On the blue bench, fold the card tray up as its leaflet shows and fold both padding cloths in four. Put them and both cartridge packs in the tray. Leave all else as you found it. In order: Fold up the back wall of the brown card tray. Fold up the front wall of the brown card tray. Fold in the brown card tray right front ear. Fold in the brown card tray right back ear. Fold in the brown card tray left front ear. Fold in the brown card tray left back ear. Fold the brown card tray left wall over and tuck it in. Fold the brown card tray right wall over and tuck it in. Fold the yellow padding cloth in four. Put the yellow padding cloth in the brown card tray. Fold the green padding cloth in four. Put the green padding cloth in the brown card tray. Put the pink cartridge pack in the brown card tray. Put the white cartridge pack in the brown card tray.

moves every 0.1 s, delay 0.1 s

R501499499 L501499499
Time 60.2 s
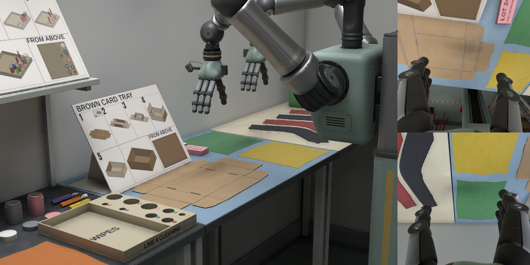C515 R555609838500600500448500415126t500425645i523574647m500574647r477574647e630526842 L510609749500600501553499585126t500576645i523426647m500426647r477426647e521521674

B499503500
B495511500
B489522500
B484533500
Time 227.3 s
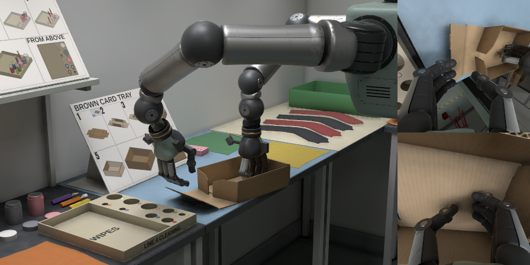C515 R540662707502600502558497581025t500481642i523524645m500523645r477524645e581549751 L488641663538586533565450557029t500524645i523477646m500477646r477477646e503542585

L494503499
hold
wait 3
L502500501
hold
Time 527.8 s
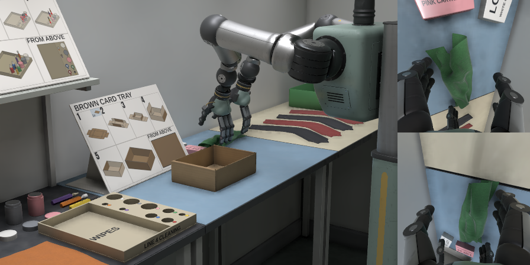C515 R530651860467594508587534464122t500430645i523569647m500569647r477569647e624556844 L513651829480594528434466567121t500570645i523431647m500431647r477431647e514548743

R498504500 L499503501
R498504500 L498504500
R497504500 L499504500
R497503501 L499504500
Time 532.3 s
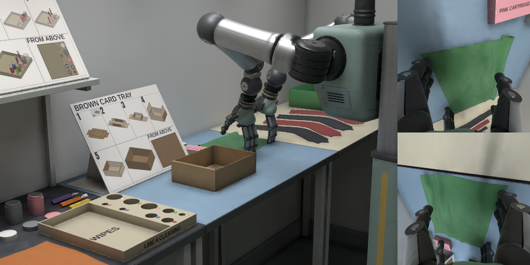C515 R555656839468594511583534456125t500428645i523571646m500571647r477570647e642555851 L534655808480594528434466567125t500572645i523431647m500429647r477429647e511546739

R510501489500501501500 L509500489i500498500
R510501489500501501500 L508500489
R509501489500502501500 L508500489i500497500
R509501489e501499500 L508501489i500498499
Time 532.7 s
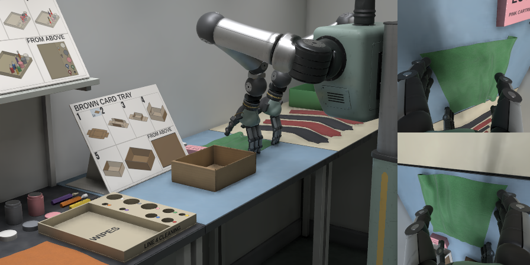C515 R559656835468594511583534455125t500428645i523570647m500571647r477570647e644555852 L538655804480594528434466567125t500572645i523430647m500429647r477429647e511546739

R509501489 L508501489i500498499
R510501489500501500500 L508501489
R510501489 L508500489
R509501489500501501500 L509500488
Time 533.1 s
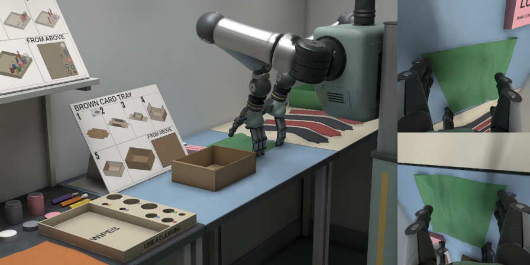C515 R563656830468594512582533453125t500428645i523570647m500571647r477570647e645554852 L541655799480594528434466567125t500572645i523430647m500429647r477429647e511546739

R509501490 L508500489i500498499
R507501493500501501500 L505500493
hold
Li500499500
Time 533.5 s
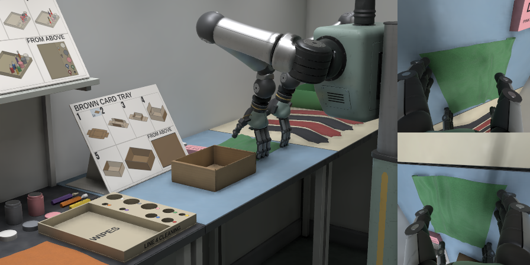C515 R566656827468594512581534452125t500428645i523570647m500571647r477570647e646554852 L544655796480594528434466567125t500572645i523429646m500429647r477429647e511546739

Ri500502499
R501501498 L501500499
R504501496 L504500496
R507501494 L508500493
R509501493i500503500 L510500493i500500501
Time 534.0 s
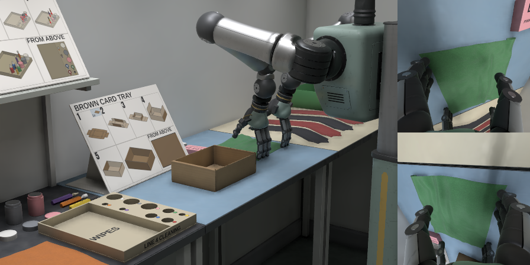C515 R567656826468594512581534452125t500428645i523570646m500571647r477570647e646554852 L545655795480594528434466567125t500572645i523429646m500429647r477429647e511546739

R509501492 L510500493
R509501493 L510500492e505497505
R509502493i500503499 L509501493e505498505
R510502493 L509501493i500499499
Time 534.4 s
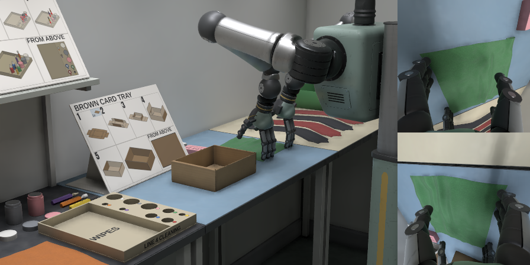C515 R570656823468594512581534452125t500428645i523571647m500571647r477570647e647554852 L549655792480594528434466567125t500572645i523430648m500429647r477429647e513545741

R510502493 L510501492
R510502493 L510501492i500497498
R509502492 L509500493
R506502495 L506500496
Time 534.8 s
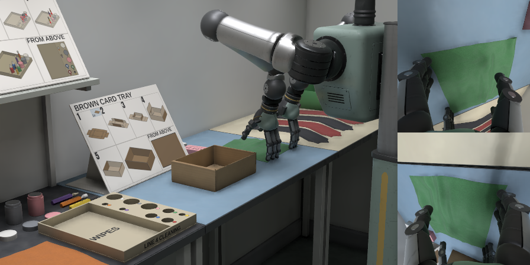C515 R574656821468594512581533452125t500428645i523570647m500571647r477570647e649554853 L553656789480594528434467567125t500572645i523431647m500429647r477429647e514545743

Li500497499
hold
L500500499
Ri500503498
R505502496500500500500 L505500496
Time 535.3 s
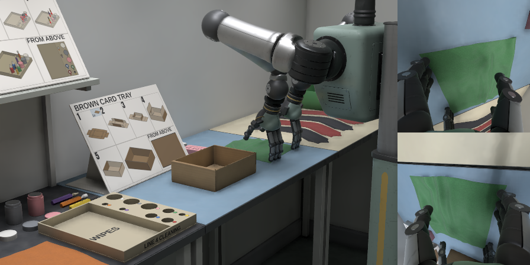C515 R575656820468594512581533452125t500428645i523570647m500571647r477570647e649554853 L555656788480594528434466567125t500572645i523429646m500429647r477429647e515545743

R509502493 L509501493500500500500i500499500
R510502492500500500500e501499500 L511501492500500499500
R510502491 L511501491499500499500
R510502491499500499500 L510501491
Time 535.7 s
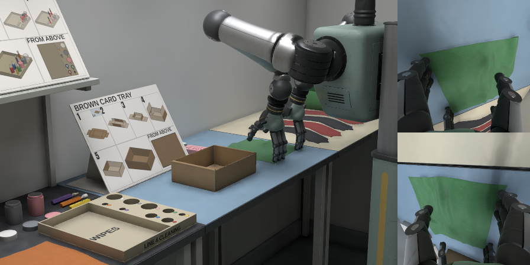C515 R579656817470595512582532452125t500428645i523571646m500571647r477570647e649554853 L558656786481594527433468567125t500572645i523429646m500429647r477429647e516545745

R510502492i500503500 L510501492500500499500
R506501495 L506501495500500499500
Ri500502500
Ri500501500 Li500499500
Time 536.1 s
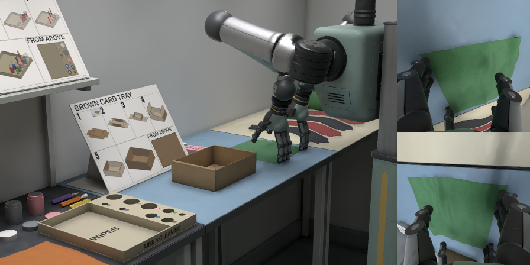C515 R582656815471595511582530452125t500428645i523572646m500571647r477570647e650554853 L561656783483595526433469568125t500572645i523429646m500429647r477429647e517545746

L500500499i500500501
Ri500500501 Li500501500
R500498499 L500496499
R500494499 L499493500
R499492499i500499500 L499492500
R499492500500500500500t500501500m500499500r500499500 L499492500t500499500i500502500m500501500r500501500
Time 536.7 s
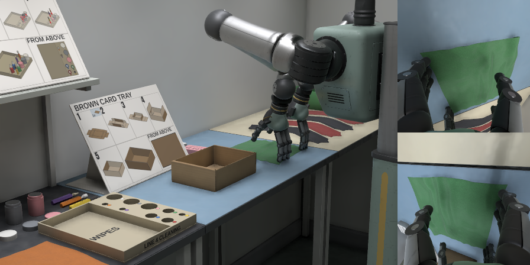C515 R582655815471595511582530452125t500428645i523573647m500571647r477570647e650553852 L561655783482595526433469568125t500572645i523430647m500429647r477429647e517544746

R498494501500500499500i500498500r500499500 L498494501499499500500t500498500
R497496502499501498500t500507502i500498501m500497501r500497501 L497497501498499499500t500491502i500505501m500504501r500505501
R497499502499501497500t500501500i500499500m500499500r500499500 L496499502498499498500t500498500i500502500m500502500r500502500
R496500502499501497500t500503500i500496500m500496500r500496500 L496500502498498497500t500497500i500503500m500504500r500504500
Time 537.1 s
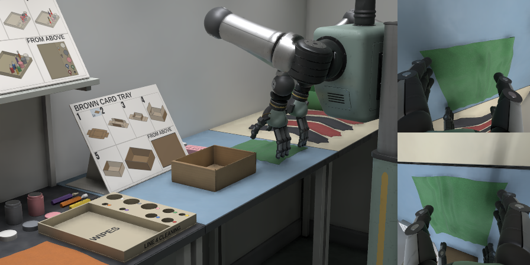C515 R581653816472596510582529451122t500430645i523570647m500570647r477569647e650551852 L560652784483595524432471568121t500570646i523432647m500431647r477431647e516543744

R496500502499501497500t500502499m500497499 L496501501498498498500t500499498i500503499m500503499r500503499
R497500502499501497500i500497499m500497499r500497499 L497501501498498498500t500498499i500504500m500503499r500503499
R497500503499501497500t500502499i500497499m500496499r500497499 L497500502498498498500t500498499m500503499r500504499
R497500503499500497500t500502500i500496500m500495500r500496500 L496500502498498498500t500497500i500504500m500504500r500505500
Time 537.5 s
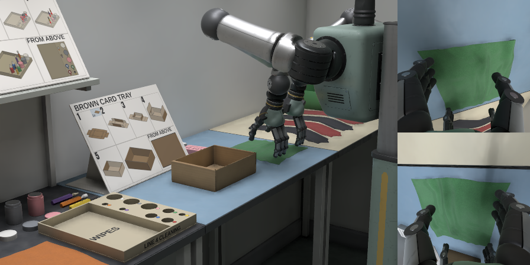C515 R579653817477597509583524449115t500433645i523566647m500565647r477565647e647551852 L559653785486597521430475567113t500566645i523437647m500436647r477436647e514544742

R497501502499500497500t500503500i500495500m500495500r500495500 L496500501497498498500t500497500m500505500
R497501502499501498500t500503500i500495500m500495500r500495500 L496500502497498498500t500497500i500504500m500505500r500504500
R497500502499501498500t500503500i500495500m500495500r500495500 L497500502498498498500t500497500i500503500m500504500r500503500
R497500502499501497500t500503500i500495500m500495500r500495500 L497501502498498498500t500497500i500504500m500504500r500504500
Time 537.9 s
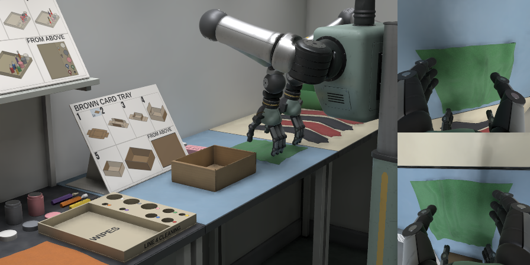C515 R578654819481598507583520448106t500436645i523561647m500560646r477560647e645551851 L557653786488598516427480565104t500563645i523441647m500441647r477441646e513544741

R497500502499501497500t500503500i500495500m500496500r500496500 L496501502498499498500t500497500i500504500m500504500r500504500
R496500502499501497500t500505500i500495500m500496500r500496500 L496500501498499498500t500496500i500505500m500505500r500505500
R497500502499501497500i500495500m500497500r500496500 L497500501498498498500t500496500
R497500503499501497500t500505499i500495500m500496500r500496500 L497500501498498498500i500504500m500504500r500504500
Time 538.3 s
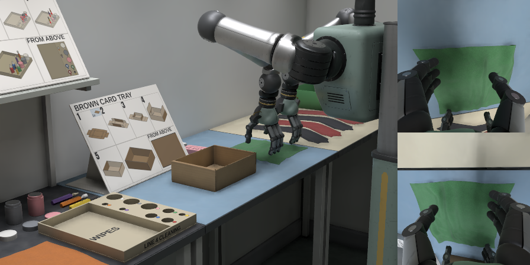C515 R576654820486599505583515447097t500440645i523555647m500554646r477555647e643551850 L555654787491599513425485564096t500559645i523445647m500446646r477446646e512545740

R497500503498500497500i500496500m500496500r500496500 L496500502498498498500t500496500i500504500m500504500r500504500
R497500503499500498500t500504500i500496500m500495500r500496500 L497501502498498498500t500496500i500505500m500505500r500505500
R497500502499501498500t500504500i500496500r500496500 L497501502498498498500t500496499
R497500502499501497500t500504500i500495500m500496500r500495500 L496500502497498498500t500496499i500504500m500504500r500504500e501499501
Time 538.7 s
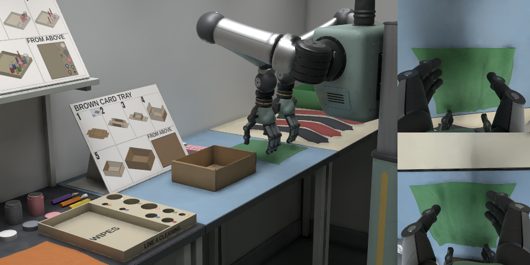C515 R575655821490599503584510446088t500444645i523550647m500550646r477550646e641551850 L553654788494599509422489562087t500556645i523450647m500450646r477450646e511546739

R497500502499501497500t500505500m500496500 L496500502497498498500t500496500i500504500m500503500r500504500
R497500503499501497500t500505500i500496500m500495500r500496500 L496500502498498499500t500496500i500505500m500504500r500505500
R497500503499501497500t500505500i500496500r500496500 L496501501498498498500t500495500m500504500
R497500502499501497500t500504500i500495500m500496500r500495500 L497500501498498498500t500495500i500504500m500505500r500504500
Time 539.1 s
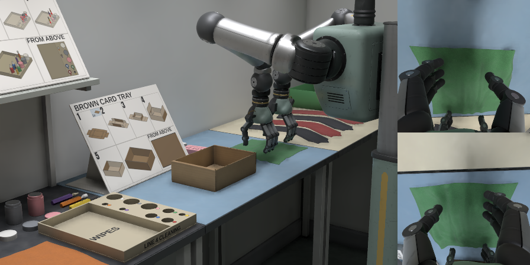C515 R573655823495600502583506445079t500449645i523545646m500545646r477545646e638551849 L552655790496600505420494560079t500552645i523455646m500454646r477455646e511546739

R497501502499501497500t500504500m500496500 L496500501498499498500t500495500i500504500m500504500r500504500
R497500502499500497500t500504500i500496500m500495500r500496500 L496500502498499498500t500496500i500505500m500505500r500504500
R497500502499500498500t500504500i500496500r500496500 L496500502498498498500t500496500r500504500
R497500502499501498500t500504500i500497500r500497500 L497500502498498498500t500495500
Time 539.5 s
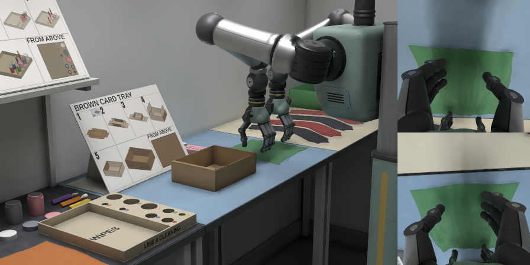C515 R572656824499600500583501444070t500453645i523541646m500541646r477541646e634551848 L550655791500600502419499559069t500546645i523459646m500459646r477459646e510547739

R499500501t500505500 Lt500495500
Rt500505500 Li500502500m500502500r500502500
Rt500506500i500497500m500496500r500496500 Lt500492500i500505500m500505500r500505500
Rt500501500i500499500m500499500r500499500 Lt500499500i500501500m500501500r500500501
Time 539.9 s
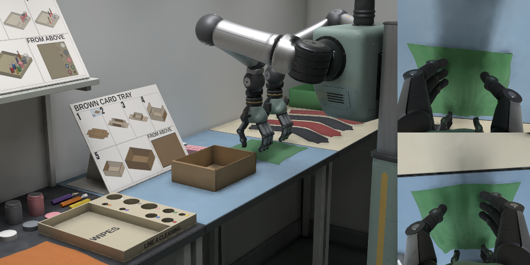C515 R571656825501600499582498443063t500458645i523538647m500539646r477538646e633551847 L549655791501600500418501557062t500542645i523462647m500462646r477462646e510547739

Rt500501500i500501500r500501500 Lt500499500i500499500m500499500r500499500
Ri500501500r500502500 L500500499
Rr500501500
hold
R501501499 L500501499
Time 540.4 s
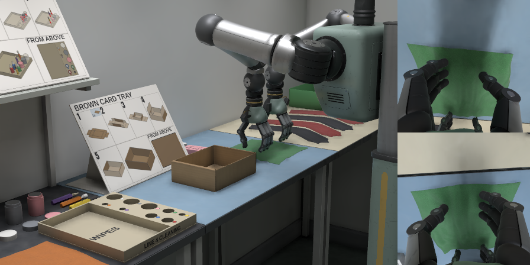C515 R571656825501600499582499443060t500460645i523538647m500537646r477538646e633551847 L549655791501600500418501557059t500539645i523462647m500462646r477462646e510547739

R501504499 L499504500
R501507499e495501498 L498507500
R500507499e496502499 L498507500
R500506499500500500500 L498507501
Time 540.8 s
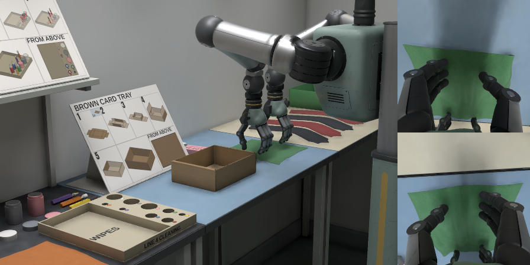C515 R571658825501600499582498443060t500460645i523538647m500537646r477538646e632552847 L548658791501600500418501557059t500539645i523462647m500462646r477462646e510549739

R501507499 L499507501
R501506500 L499506500
R501504500 L500505499
R501504499 L500504499
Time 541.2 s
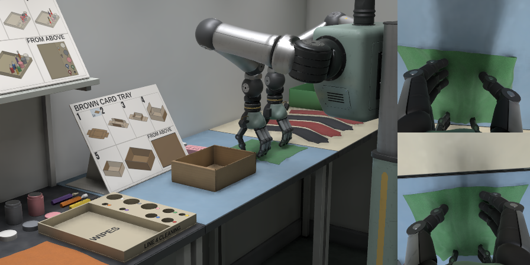C515 R571661825501600499582498443060t500460645i523538647m500537646r477538646e632554847 L547661792501600500418501557059t500539645i523462647m500462646r477462646e510551740

R500503499 L501503499
R501502499 L501502499
L500502499499500500500
R500502499
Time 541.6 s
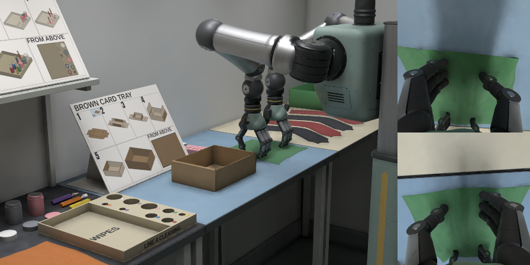C515 R571662825501600499582499443060t500460645i523538646m500537646r477538646e632554847 L547662792501600500418501557059t500539645i523462646m500462646r477462646e510552740

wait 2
Rt500502500i500499500m500499500r500499500 Lt500498500i500501500m500501500r500501500
R499502500t500508499i500496500m500496500r500496500 L499502500t500493500i500503500m500503500r500503500
R499502500499500499500t500516497i500492499m500492499r500492499 L498502500t500485498i500508500m500507500r500507500
R499502500t500524494i500487498m500487498r500487498 L499502500t500477495i500512499m500512499r500512499
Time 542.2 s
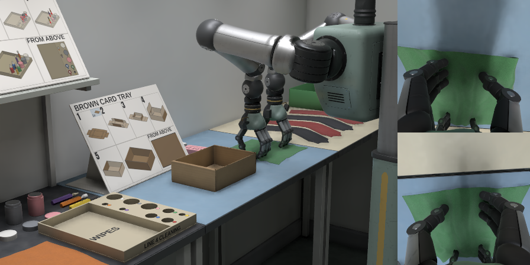C515 R571662825501600499582499443057t500462644i523537646m500537646r477537646e631554847 L547662792501600499418501557058t500538645i523463646m500463646r477463646e510552740

Rt500524494i500486498m500486498r500486498 L499502500t500475493i500515498m500515498r500515498
R499501500t500514497 L498502500t500484496
Rt500504501i500494500m500494500r500494500 L498501500500500500500t500495500
R499500500t500498503i500497501r500497501 L498501500t500501502i500504500m500504500r500504500
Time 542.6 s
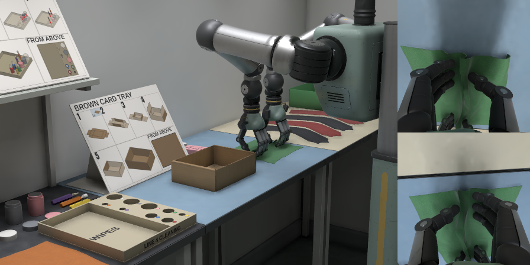C515 R570663826502600498582497443020t500485639i523524644m500523644r477523644e631555847 L547662793502600499418502557021t500515640i523477645m500477645r477476645e510552740

R498500500t500494503i500500501m500501501r500501501 Lt500506503i500500501m500500501r500500501
R498500501500500500500t500491504i500502502m500503502r500502502 L498500500500500500500t500509504i500497502m500497502r500498502
Rt500487503i500507502m500508502r500507502 L498501501t500514504i500492502m500492502r500493502
R499501500t500491503i500504502m500504502r500503502 L498501501t500510503i500496502m500496502r500496502
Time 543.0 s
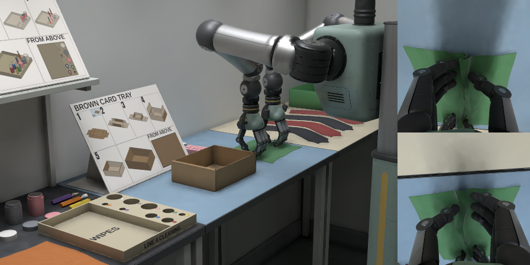C515 R570662826502600498582497443022t500482642i523522645m500522645r477522645e630555847 L546662793502600499418502557021t500518642i523479645m500479645r477478645e510552740

R499502500500500499500t500489502i500505501m500505501r500505501 L498502500t500511502i500495501m500495501r500495501
R499502501t500492502i500502501m500502500r500502500 Lt500509502i500498501m500498501r500498501
R499503501t500492502m500501500 L498503500499500499500t500508502
R499503501t500497502i500499500m500498500r500498500 L498503500t500503502i500501500m500501500r500501500
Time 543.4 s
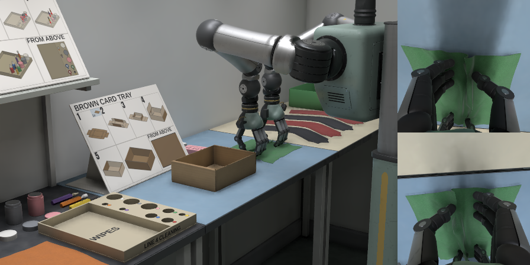C515 R569662826503600498582497443035t500475644i523526647m500527647r477527647e629555846 L545662794502600499418502557034t500526644i523474647m500474647r477474647e510552740

R499503501t500501500i500498499m500498499 L498503500t500499500i500503499m500503499r500502499
R499503500t500508499i500494499m500495499r500495499 L498503500t500492498i500506498m500506498r500506498
R500503500499500499500t500513496i500491498m500492498r500492498 Lt500486496i500509498m500509498r500509498
Rt500511497 Lt500489497r500507499
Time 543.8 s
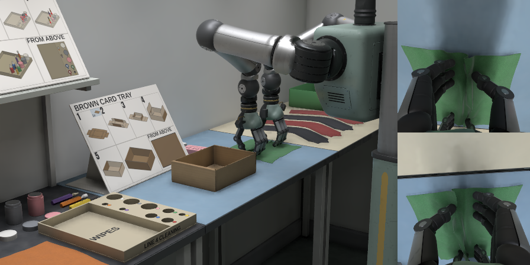C515 R568662827502600498582497443030t500477644i523525646m500525646r477525647e629555846 L544662794502600498418503557030t500524643i523476646m500476646r477475646e510552740

Rt500505499 Lt500494499
Rt500500501i500498500m500498500r500498500 Lt500499501i500502500m500502500
Rt500497502i500500501m500500501r500500501 Lt500502502m500500501r500501501
Rt500497502 Lt500503502i500500501r500500501
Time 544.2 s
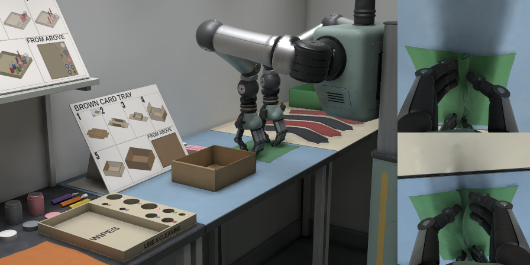C515 R568662827503600497582496443016t500485642i523518645m500518645r477518645e629555846 L545662794503600498418503557014t500514642i523483645m500482645r477482645e510552740

R499501500t500495502i500502501m500501501r500501501 L499501500t500504502i500499501m500499501r500499501
Rt500494502i500502501m500502501r500502501 Lt500506502i500498501m500498501r500498501
Rt500493503i500503501m500502501r500502501 L499502500t500507503i500497501m500497501r500497501
R499502500t500495503i500501501m500500501r500500501 L499502500t500506503i500499501m500499501r500499501
Rt500498501 L499502500t500506503i500499501m500499501
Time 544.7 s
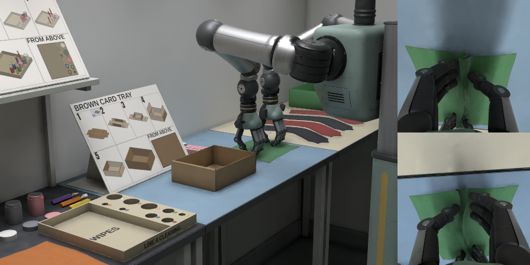C515 R568662827503600497582496443019t500483643i523519646m500519646r477519646e629555846 L544662794503600498418503557018t500517643i523481646m500481646r477481646e510552740

R500502500t500503499i500497499m500497499r500497499 Lt500503503i500500501m500500501
Rt500508497i500494498m500494498r500494498 L498503500t500501501i500501500m500501500
R499502500t500513495i500491497m500491497r500491497 L498503500500500499500t500494499i500505499m500505499r500505499
R499502500t500517493i500490497m500490497r500490497 Lt500488495i500509497m500509497r500509497
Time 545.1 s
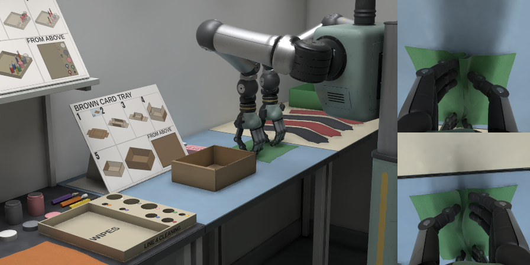C515 R568662827503600497582496443011t500487642i523516645m500516645r477516645e628555846 L544662795503600498418503557017t500516644i523481647m500481647r477481646e510552740

R499501500t500517492i500490497m500490497r500490497 L499503499t500483492i500512496m500512496r500512496
Rt500512495 L500502499499500500500t500485493i500510497m500510497r500510497
R500500500t500508497i500496500m500492498r500496499 L500501500t500491497r500506499
Rt500504499i500500501m500493499r500499501 Lt500495498i500502500m500505499r500502500
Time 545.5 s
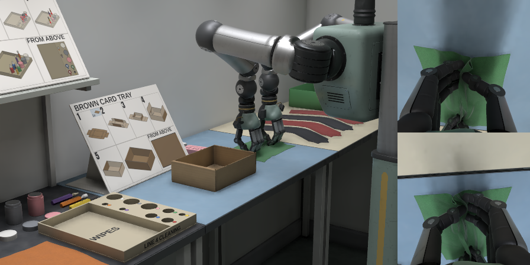C515 R567663828503600497582496443000t500496639i523506642m500513644r477507643e628555846 L543662795503600497418504557000t500505640i523493643m500488644r477492643e510552740

Rt500501501i500502502m500495500r500501502 Lt500498500i500499501m500504500r500499501
Rt500498502i500503502m500496500r500502502 Lt500501501i500497502m500503500r500498501
Rt500497502i500503502m500497500r500503501 Lt500503502i500496502m500502501r500497502
Rt500496502r500502501 Lt500504503m500501501r500497502
Rt500496502i500502501m500498500r500502501 L500501499t500504503i500497502r500497502
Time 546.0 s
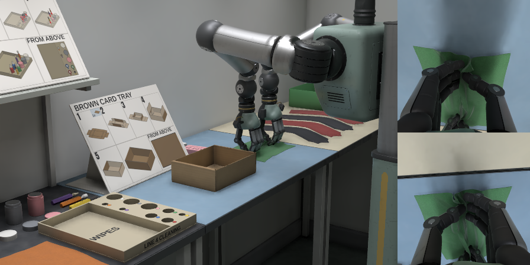C515 R567662828503600497582496443000t500495641i523509645m500512645r477508645e628555846 L543662795503600497418504557001t500506641i523492644m500488645r477491644e510552741

Rt500496502i500503501m500499500r500502501
Rt500496502m500500501 Lt500503502
Rt500496502r500502501
Rt500496502
Rt500496502i500502501r500502501 Lt500503502
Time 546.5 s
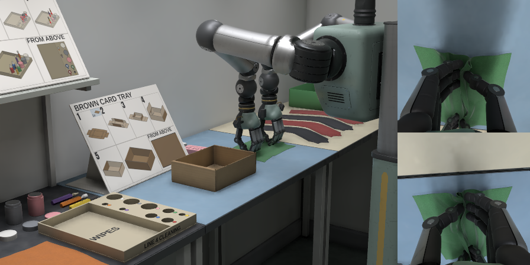C515 R567662828503600497582496443003t500491643i523511645m500511646r477511646e628555846 L543662795503600497418504557002t500508643i523490646m500488646r477490645e510552740

Rt500496502i500502501m500501501 Lt500504502m500500501r500498501
R500501500500500499500t500495502i500501501m500500501r500501501 Lt500505502
Rt500495503i500501501r500501501 L499501499
Rt500494502i500501501 Lt500505502i500498501
Rt500494503 Lt500505502r500499501
R500502500t500497502i500499501m500499500r500499500 L500502500t500503502i500500501m500501500r500500501
